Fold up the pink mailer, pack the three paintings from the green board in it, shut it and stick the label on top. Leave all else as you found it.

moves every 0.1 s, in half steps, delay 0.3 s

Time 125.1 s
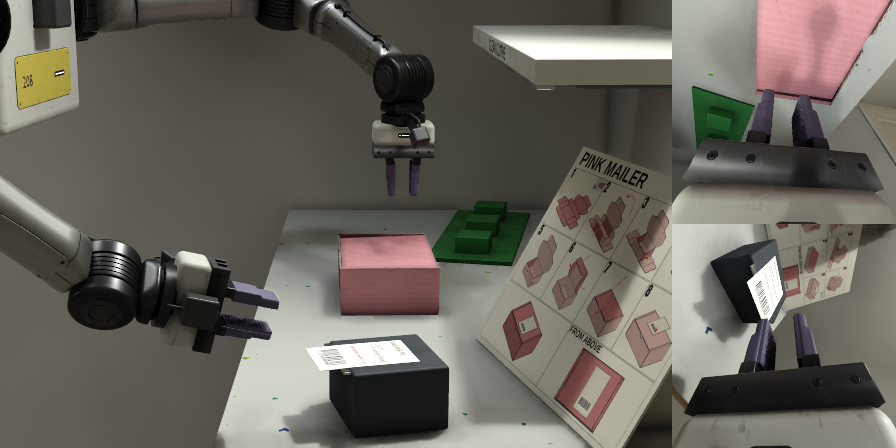C513 R483591546594526523526404506024e389523503 L527585690500600500400500499024e478508748

R502500499
R504500498
hold
hold
hold
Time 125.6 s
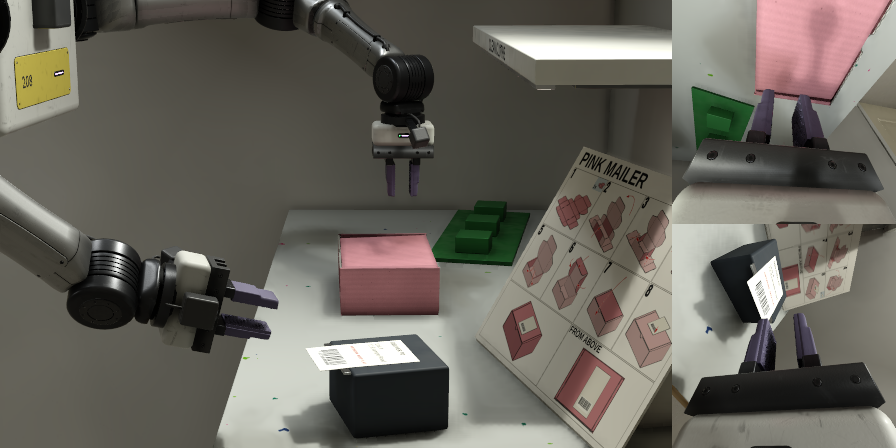C513 R483591546594526523526404506024e389523503 L527585690500600500400500499024e478508748

R511526504499500498500
R525552506
R537558509
R544544511500498500500
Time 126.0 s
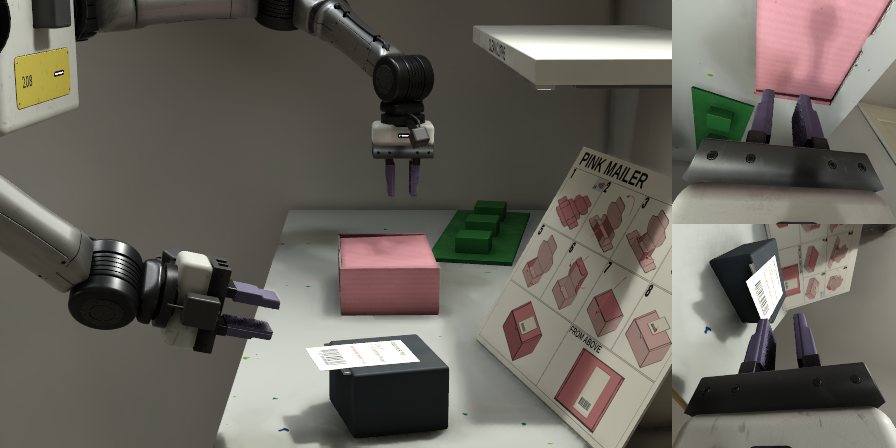C513 R484592546594526522525403506024e391524504 L527585690500600500400500499024e478508748

R551526512e557518518
R550512513500500500500
R533502509
R510502502
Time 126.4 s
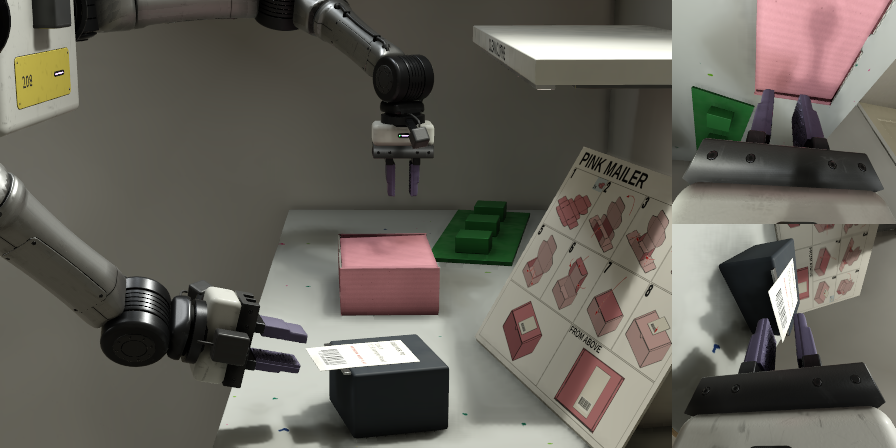C513 R492602548594526524525403506024e400530506 L527585690500600500400500499024e478508748

hold
R499500498500500500476
hold
hold
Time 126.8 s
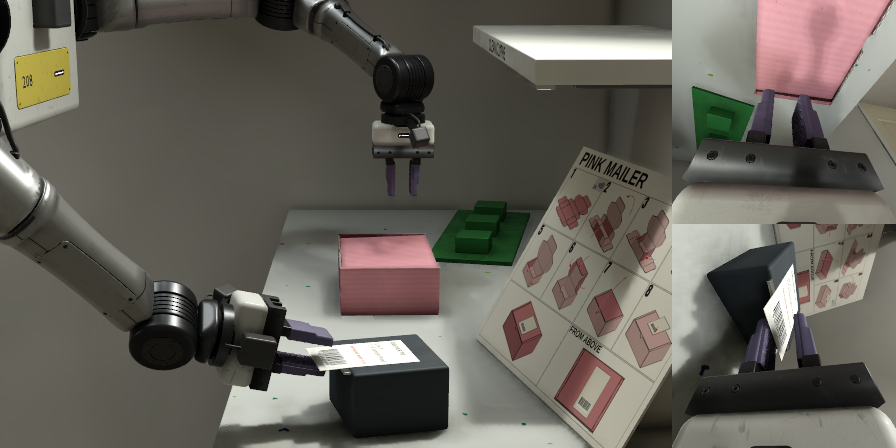C513 R498603550594525523525403506024e407532509 L527585690500600500400500499024e478508748

hold
hold
hold
R500498500
